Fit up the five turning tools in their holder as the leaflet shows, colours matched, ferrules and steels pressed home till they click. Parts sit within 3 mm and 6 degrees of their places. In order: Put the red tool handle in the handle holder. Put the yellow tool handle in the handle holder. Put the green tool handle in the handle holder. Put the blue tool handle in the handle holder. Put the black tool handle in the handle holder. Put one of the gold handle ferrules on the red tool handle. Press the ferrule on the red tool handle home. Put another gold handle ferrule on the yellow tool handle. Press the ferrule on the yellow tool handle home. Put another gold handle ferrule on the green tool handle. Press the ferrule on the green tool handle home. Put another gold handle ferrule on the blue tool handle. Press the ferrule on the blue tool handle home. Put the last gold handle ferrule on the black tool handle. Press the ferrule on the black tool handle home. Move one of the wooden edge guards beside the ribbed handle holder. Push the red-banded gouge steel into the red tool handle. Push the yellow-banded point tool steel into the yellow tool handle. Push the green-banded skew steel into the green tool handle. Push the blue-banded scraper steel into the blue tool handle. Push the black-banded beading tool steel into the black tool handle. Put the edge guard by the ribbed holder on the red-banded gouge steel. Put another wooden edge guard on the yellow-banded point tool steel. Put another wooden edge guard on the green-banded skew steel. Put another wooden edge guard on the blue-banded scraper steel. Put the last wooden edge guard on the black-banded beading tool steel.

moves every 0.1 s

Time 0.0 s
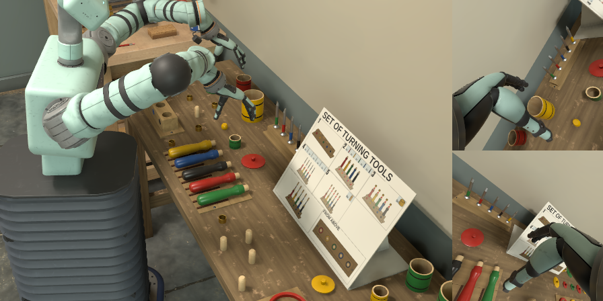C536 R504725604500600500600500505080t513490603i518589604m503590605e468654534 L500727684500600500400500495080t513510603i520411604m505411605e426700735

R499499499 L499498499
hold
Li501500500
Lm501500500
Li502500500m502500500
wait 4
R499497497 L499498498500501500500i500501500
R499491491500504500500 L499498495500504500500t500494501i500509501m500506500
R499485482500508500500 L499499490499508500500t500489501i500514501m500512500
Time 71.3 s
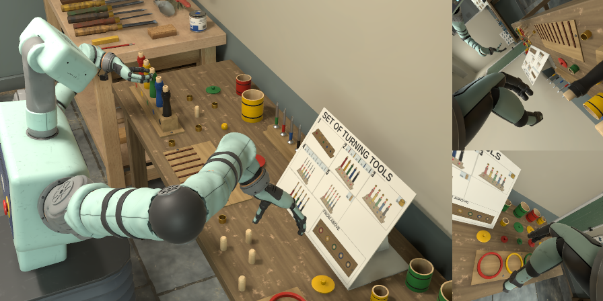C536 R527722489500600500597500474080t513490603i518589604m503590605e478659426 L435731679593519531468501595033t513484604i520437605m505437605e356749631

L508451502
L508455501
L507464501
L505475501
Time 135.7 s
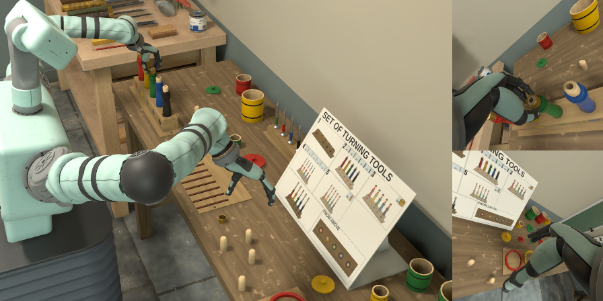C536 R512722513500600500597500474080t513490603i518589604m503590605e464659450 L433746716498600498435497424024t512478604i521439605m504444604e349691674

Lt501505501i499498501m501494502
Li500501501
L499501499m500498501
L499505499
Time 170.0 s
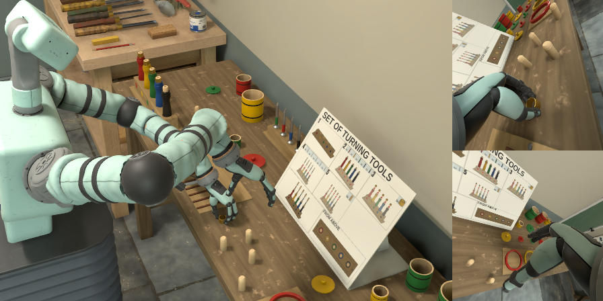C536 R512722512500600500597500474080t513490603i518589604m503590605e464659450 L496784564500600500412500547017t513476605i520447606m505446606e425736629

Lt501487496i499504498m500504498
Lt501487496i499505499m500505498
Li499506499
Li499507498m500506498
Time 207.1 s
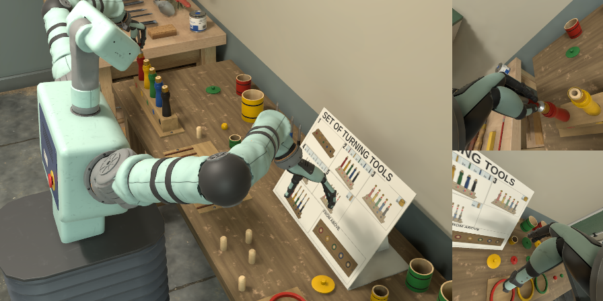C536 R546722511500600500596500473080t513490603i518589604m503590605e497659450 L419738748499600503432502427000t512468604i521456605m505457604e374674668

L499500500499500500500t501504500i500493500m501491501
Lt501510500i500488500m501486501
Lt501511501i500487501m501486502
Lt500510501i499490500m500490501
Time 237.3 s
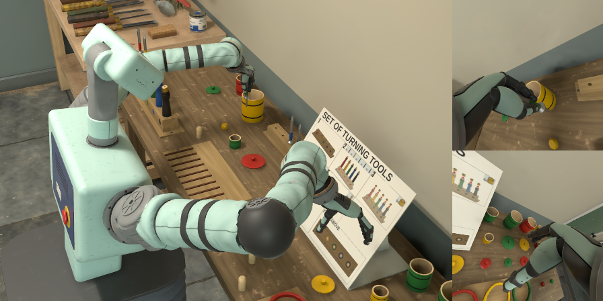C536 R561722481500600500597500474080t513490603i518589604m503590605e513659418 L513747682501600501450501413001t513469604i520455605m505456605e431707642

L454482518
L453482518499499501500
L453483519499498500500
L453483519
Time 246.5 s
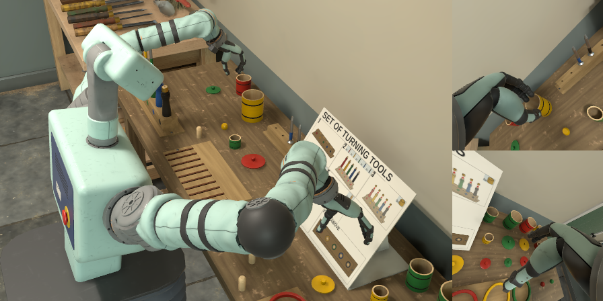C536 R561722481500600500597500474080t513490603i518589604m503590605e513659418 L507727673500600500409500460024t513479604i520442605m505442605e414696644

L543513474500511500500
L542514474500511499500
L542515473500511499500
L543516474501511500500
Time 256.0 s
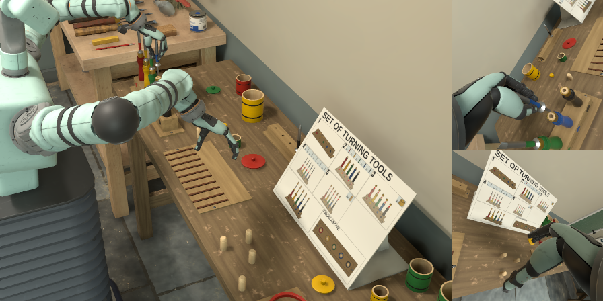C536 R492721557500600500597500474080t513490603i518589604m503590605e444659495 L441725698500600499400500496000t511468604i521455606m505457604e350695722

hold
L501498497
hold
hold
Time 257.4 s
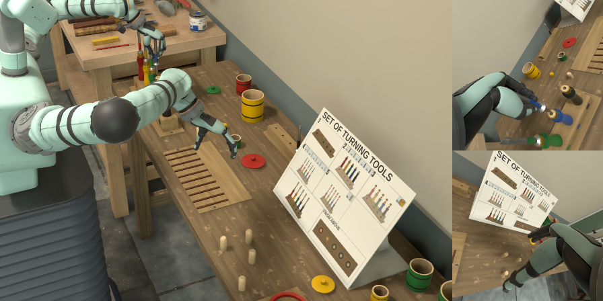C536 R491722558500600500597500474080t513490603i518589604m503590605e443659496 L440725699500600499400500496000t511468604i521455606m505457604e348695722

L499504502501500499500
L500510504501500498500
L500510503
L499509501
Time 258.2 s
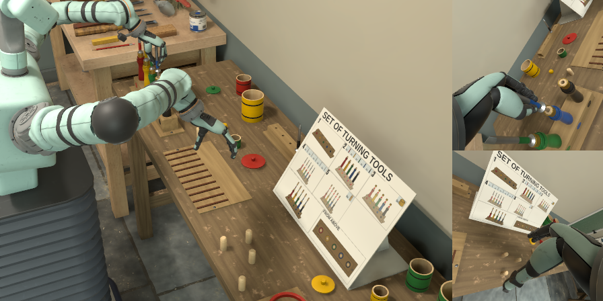C536 R491722558500600500597500474080t513490603i518589604m503590605e443659496 L441732700502600500400502496000t511468604i521455606m505457604e347698722

hold
L499503499
L499509499
L498512500
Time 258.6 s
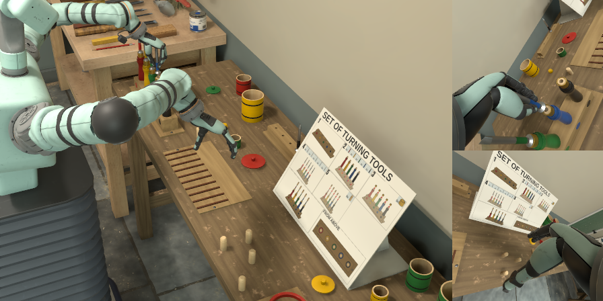C536 R491722558500600500597500474080t513490603i518589604m503590605e443659496 L441734700502600500400502496000t511468604i521455606m505457604e347700722

L498511500
L499508499
L499505499
L499504499
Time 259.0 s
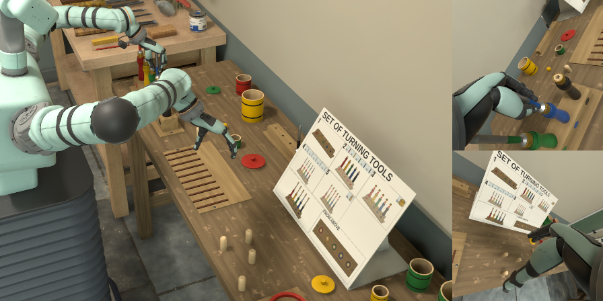C536 R491722558500600500597500474080t513490603i518589604m503590605e443659496 L440738700502600500400502496000t511468604i521455606m505457603e346701722

L500506500
L500508500
L499509500
L499510501
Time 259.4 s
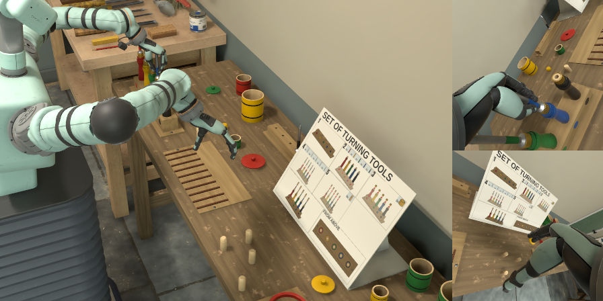C536 R491722558500600500597500474080t513490603i518589604m503590605e443659496 L440739700502600501400502496000t511468604i521455606m505458603e346702722

L499512501
hold
hold
hold
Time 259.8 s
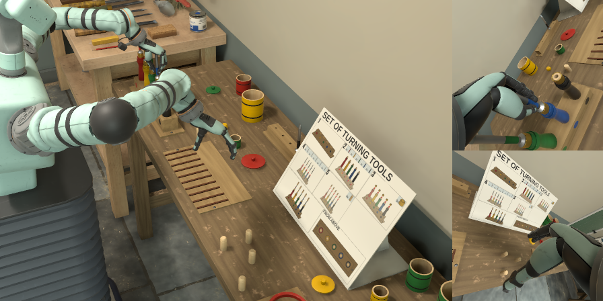C536 R491722558500600500597500474080t513490603i518589604m503590605e443659496 L440739700503600501400503496000t511468604i521456605m505458603e346702722

L500512501
L500512502
Lt503494498i499501499m501497501
L499512501t502504500i500493500m501490502
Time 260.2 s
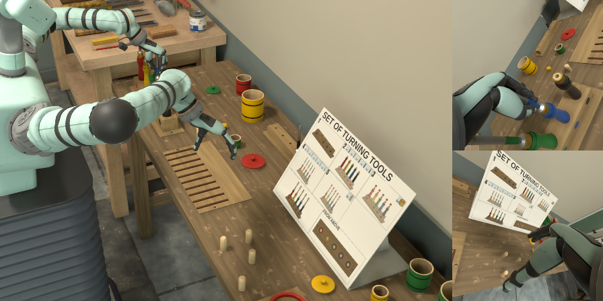C536 R491722558500600500597500474080t513490603i518589604m503590605e443659496 L441739700502600501400502496000t510468604i521456605m505458602e347702722

L499512501499500501500t502510501i500488500m501485503
Lt502511501i500487501m501484504
Li499490500m500487502
Lt501504500i499496500m500495500
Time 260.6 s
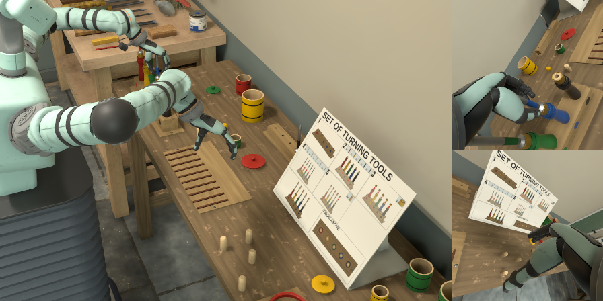C536 R491722558500600500597500474080t513490603i518589604m503590605e443659496 L441739700502600501400502496022t512478605i520443606m506443605e347703722

L498510501499500501500t500501500m500499500
L498509501m500501500
L498501501
L498491501
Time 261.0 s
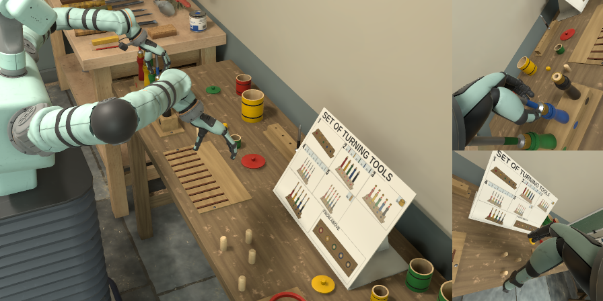C536 R491722558500600500597500474080t513490603i518589604m503590605e443659496 L441739700502600500400502496025t513479605i520442605m505442605e347702722

L499481501
L498473500
L498471498
L498472498
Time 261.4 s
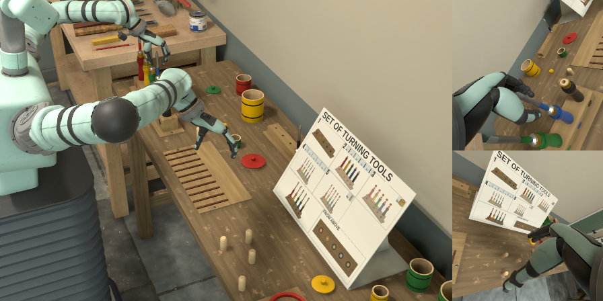C536 R491722559500600500597500474080t513490603i518589604m503590605e443659496 L441730701501600500400501496024t513479605i520442605m505442605e347697722

L499475499
L500480500
L500489500
L499496500
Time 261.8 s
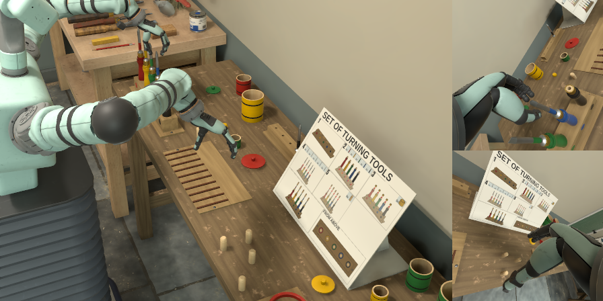C536 R491722558500600500597500474080t513490603i518589604m503590605e443659496 L441722700501600500400501496024t513479605i520442605m505442605e348694722

hold
hold
hold
L501498500
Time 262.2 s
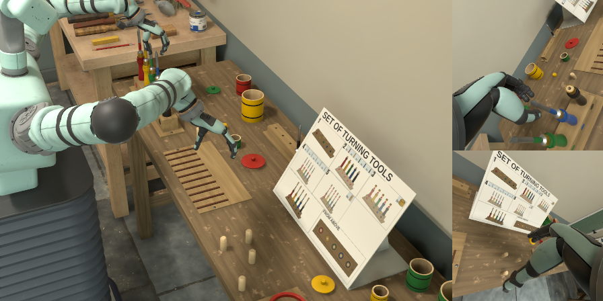C536 R491722558500600500597500474080t513490603i518589604m503590605e443659496 L441722701501600500400501496024t513479605i520442605m505442605e348694722

L508496501500500498500
L520493504501501495500e519513499
L533491508501501493500e530521497
L545490510501500491500e538525494
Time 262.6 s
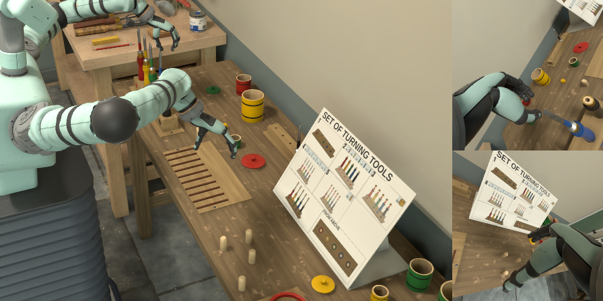C536 R491721558500600500597500474080t513490603i518589604m503590605e443659496 L452718703509600500400509497025t513479605i520442605m505442605e355699722

L553492509502500490500e547528488
L557498506501499492500e554531481
L559506501500499494500e558530473
L558517493e558529465
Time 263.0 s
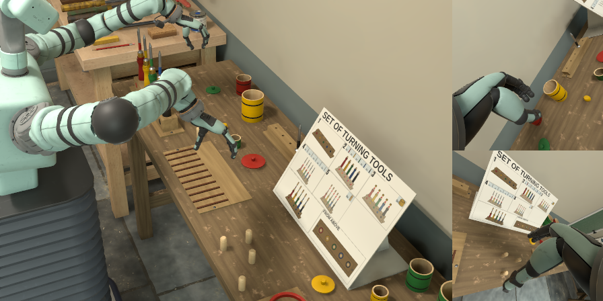C536 R491722559500600500597500474080t513490603i518589604m503590605e443659496 L478720705518598500402518497024t512479605i520442605m505442605e378711714

L554527483501500501500e556526457
L545536473501501505500e550522453
L536540464501503507500e542517452
L527539461501504508500e534512455
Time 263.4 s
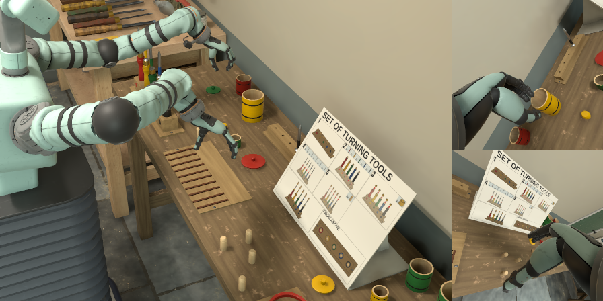C536 R491722558500600500597500474080t513490603i518589604m503590605e443659496 L497736693508600499400508500024t513479605i520442605m505442605e400720694

L517535463501504508500e526508462
L509526470501504506500e517505472
L504514482501503503500e510502483
L500504493
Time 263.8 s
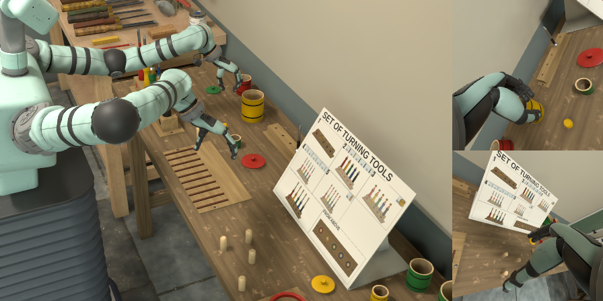C536 R491722558500600500597500474080t513490603i518589604m503590605e443659496 L501746682500600500400500505024t513479605i520442605m505442605e407722682

L498500499500500500500
hold
hold
L499498500
hold
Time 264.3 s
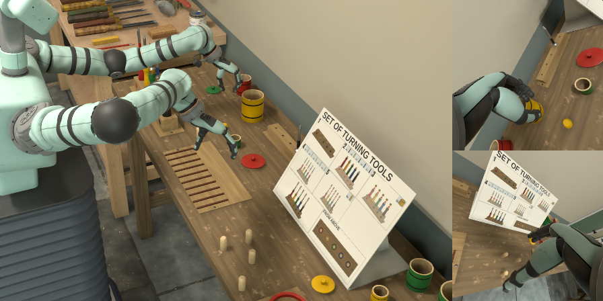C536 R491722558500600500597500474080t513490603i518589604m503590605e443659496 L501746682500600500400500505024t513479605i520442605m505442605e408723682

B501498500
B505490500
B510480499
B515470499
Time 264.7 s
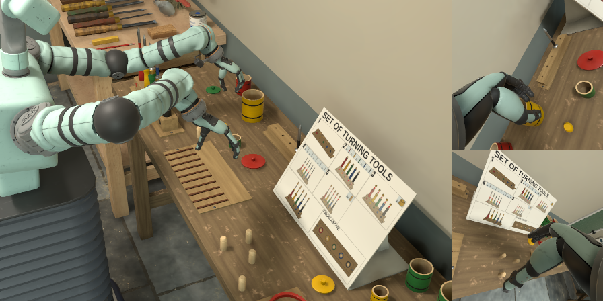C536 R494721556500600500596500474080t513490603i518589604m503590605e447659493 L504746680501600499400501505024t513479605i520442605m505442605e412722678

B520460499
L502499496 B524453499
B526448498
B528444498
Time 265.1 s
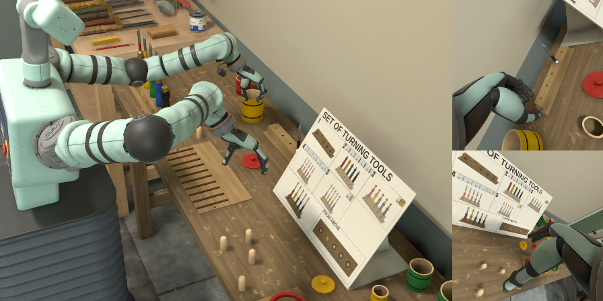C536 R513722540500600500596500473080t513490603i518589604m503590605e464659478 L523747664500600500400500506024t513479605i520442605m505442605e429722664

B528443498
B528444498
B527447499
B524452499
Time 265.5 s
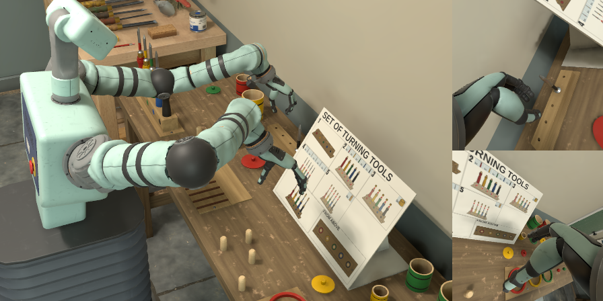C536 R534722521500600500596500473080t513490603i518589604m503590605e484659460 L545746645500600500400500506024t513479605i520442605m505442605e451723646

B520459498
B516467499
B512477499
B506488499
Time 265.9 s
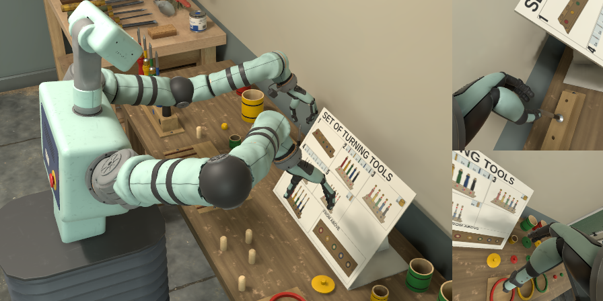C536 R546722510500600501596501472080t513490603i518589604m503590605e496659449 L558746633500600500400500507024t513479605i520442605m505442605e463723635

hold
hold
hold
hold
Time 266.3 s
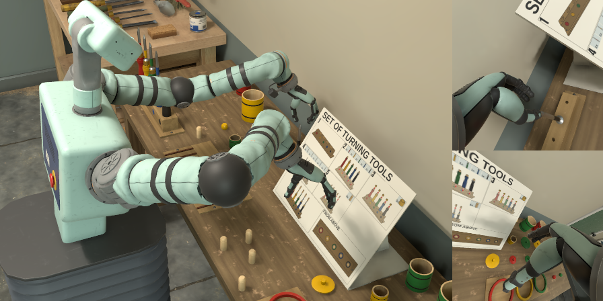C536 R546721510500600500596500472080t513490603i518589604m503590605e497659448 L557746634500600500400500507024t513479605i520442605m505442605e464723634

hold
hold
hold
hold
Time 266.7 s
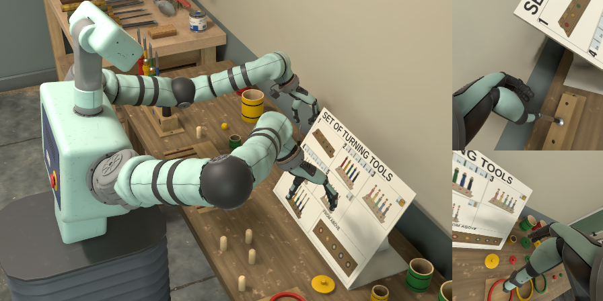C536 R547722509500600500596500472080t513490603i518589604m503590605e497659448 L558746633500600500400500507024t513479605i520442605m505442605e464722634

hold
hold
L495505505
L492514510
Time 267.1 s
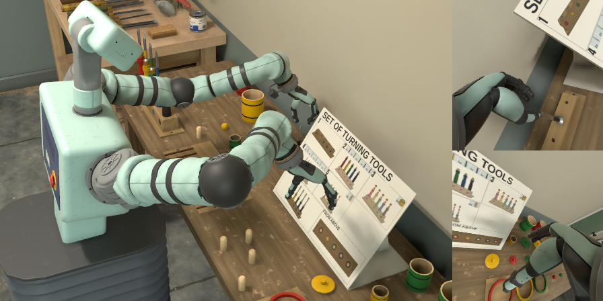C536 R546722509500600500596500472080t513490603i518589604m503590605e497659448 L557748634500600500400500507024t513479605i520442605m505442605e464723635

L493524508
L496532504
L498534501
L498531500
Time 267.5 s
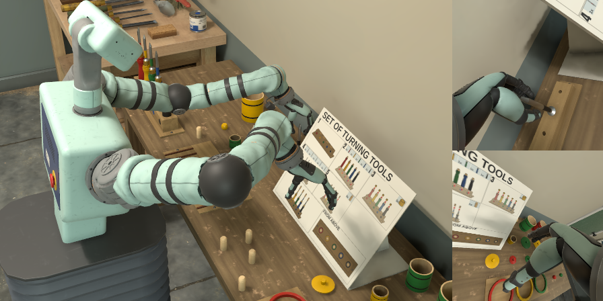C536 R546722510500600500596500472080t513490603i518589604m503590605e497659448 L556761636500600500400500507024t513479605i520442605m505442605e461729635

L498523499
L498515499
L498508500
hold
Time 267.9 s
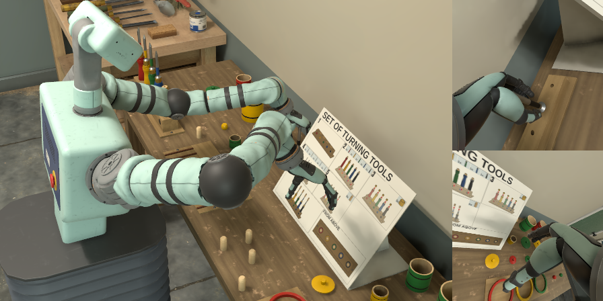C536 R546722510500600500596500472080t513490603i518589604m503590605e497659448 L556769636500600500400500507024t513479605i520442605m505442605e460732633

hold
Lt500497500i500503500m500503500
Lt500495500i500505500m500505500
Lt500495500m500505500
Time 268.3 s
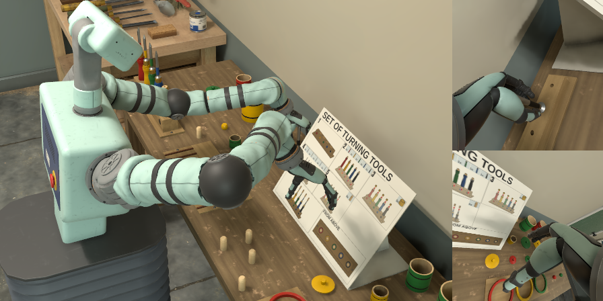C536 R546722510500600500596500472080t513490603i518589604m503590605e497659448 L556769636500600500400500507020t513477605i520444605m505444605e460732633

Lt500495500i500505500m500505500
Lt500495500i500505500m500505500
Lt500495500i500505500m500505500
Lt500495500i500505500m500505500
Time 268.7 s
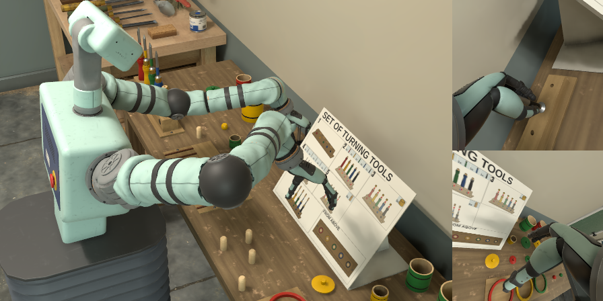C536 R546722510500600500596500472080t513490603i518589604m503590605e497659448 L556769636500600500400500507007t513471605i520451606m505451605e460732633

Lt500495500i500505500m500505500
Lt500498500i500506500m500505500
Lt500498499i500502499m500501499
Lt501493497i500503498m500502498
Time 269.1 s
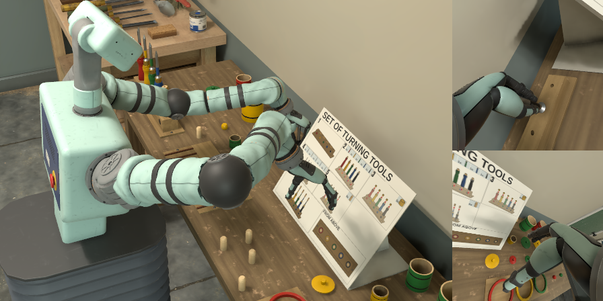C536 R546722510500600500596500472080t513490603i518589604m503590605e497659448 L556769636500600500400500507004t512471605i520454606m505454606e460732633

Lt501487496i499503498m500503498
Lt502485495i499505498m499505497
Lt501487496
Li498506498m499506497
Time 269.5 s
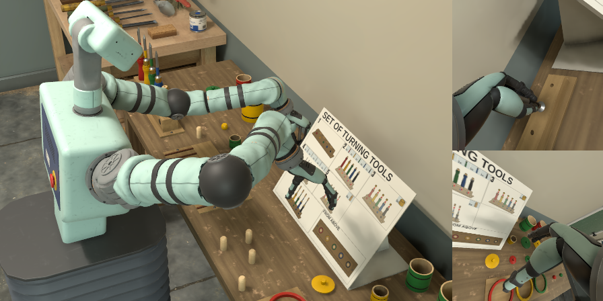C536 R546722510500600500596500472080t513490603i518589604m503590605e497659448 L556769636500600500400500507001t513468604i520453605m505454604e460732633

Lt501489496m500505498
Li498507497
L499496500
L499487500
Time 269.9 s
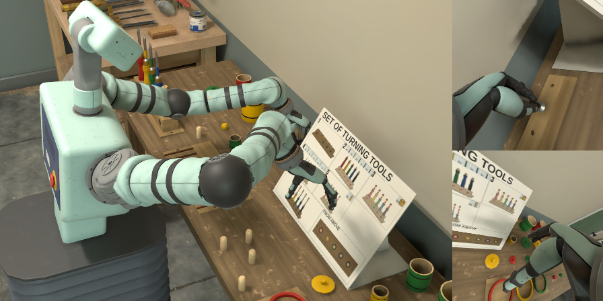C536 R546722510500600500596500472080t513490603i518589604m503590605e497659448 L556768636500600500400500507001t513468604i520454605m505455605e460732633

L498476500
L495469501
L490465503
L478466509500499500500
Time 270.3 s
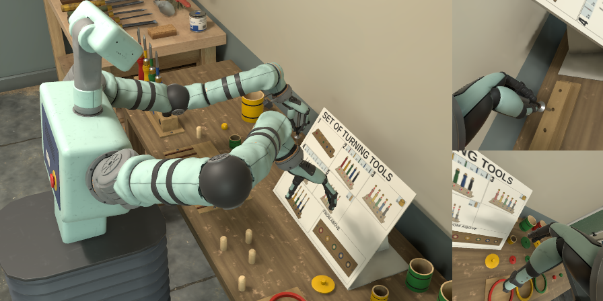C536 R546722509500600500596500472080t513490603i518589604m503590605e497659448 L553755637500600500400500507001t513468604i520454605m505455605e460730636

L464469516
L456474520500499500500
L454478521499498501500
L454480521
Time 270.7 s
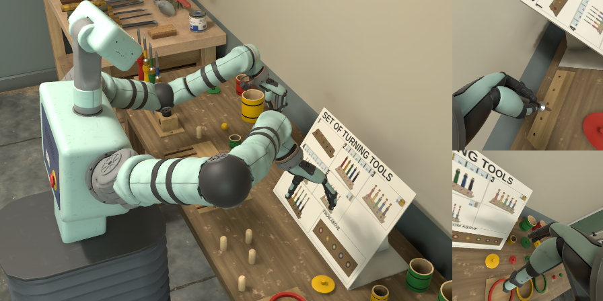C536 R546722510500600500596500472080t513490603i518589604m503590605e497659448 L535745646501600500400501504001t513468604i520454605m505455605e448735647

L453482520500499501500
L452483520
L452484521499499501500
L452484522
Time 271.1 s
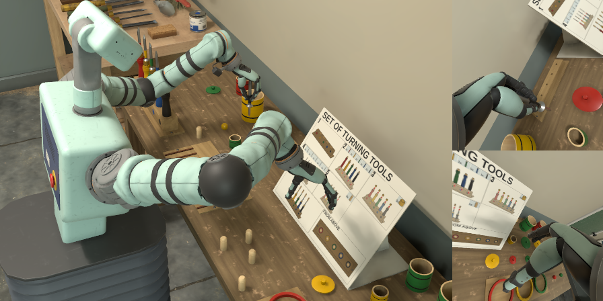C536 R546722510500600500596500472080t513490603i518589604m503590605e497659448 L514738655501600500400501502001t513468604i520454605m505455605e433736658

L452485521500499501500
L452486521
L452486521499499501500e461493515
L451487521499499502500e460493512
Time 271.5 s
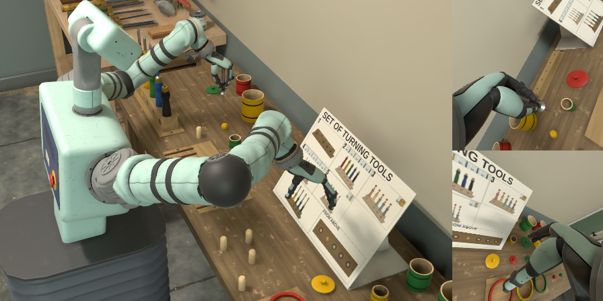C536 R546722510500600500596500472080t513490603i518589604m503590605e497659448 L493732664501600500400501501001t513468604i520454605m505455605e415734666

L451487521500499502500e459492510
L452488521500499501500
L452489521
L451489521500499501500e460493501
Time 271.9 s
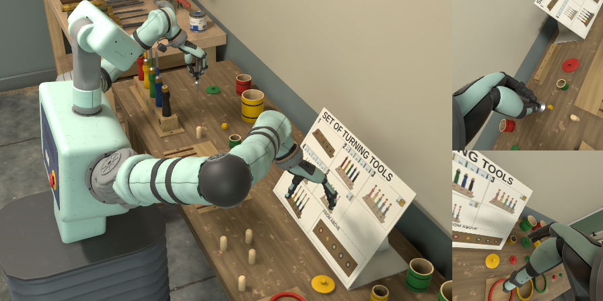C536 R546722510500600500596500472080t513490603i518589604m503590605e497659448 L472727674501600500400501500001t513468604i520454605m505455605e396731669

L451489521500498501500e463495498
L452490520e466496496
L455492519500499501500e470497495
L464496515500499501500e478498495
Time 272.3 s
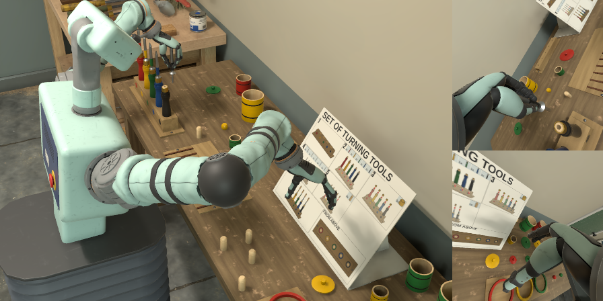C536 R546722510500600500596500472080t513490603i518589604m503590605e497659448 L453724683501600500400501497001t513468604i520454605m505455605e380730667

L475499510500499501500e486499496
L487499505500499501500
hold
hold
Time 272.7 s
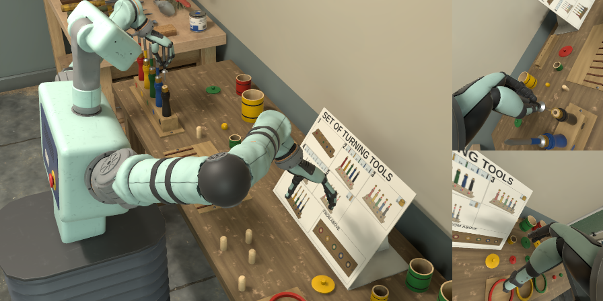C536 R546722510500600500596500472080t513490603i518589604m503590605e497659448 L448724685501600500400501496001t513468604i520454605m505455605e376730666

hold
hold
Lm500503499
hold
hold
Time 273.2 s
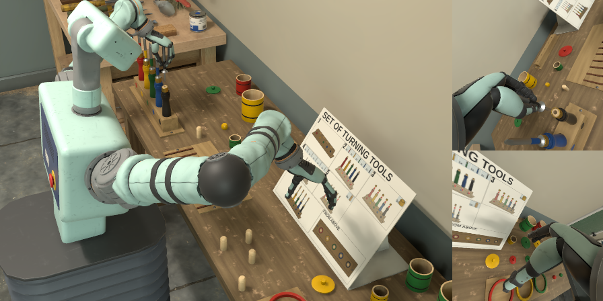C536 R546722510500600500596500472080t513490603i518589604m503590605e497659448 L448724685500600500400500496001t513468604i520454605m505454605e376730666

hold
L498505497501500500500
L497511495502500499500
L497510496502500499500
